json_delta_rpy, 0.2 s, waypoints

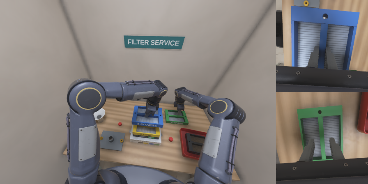R 606 -283 880, 0 -21 -98, -100 -1 0, 34. L 424 1 1037, 0 21 -98, 100 1 0, 13. Base. Camera 58 10 1539, 75 10 -65, 13 -99 0

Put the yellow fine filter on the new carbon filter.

{"left": {"position": {"x": 0.0, "y": 0.1, "z": -4.6}, "grip": 0.07}}
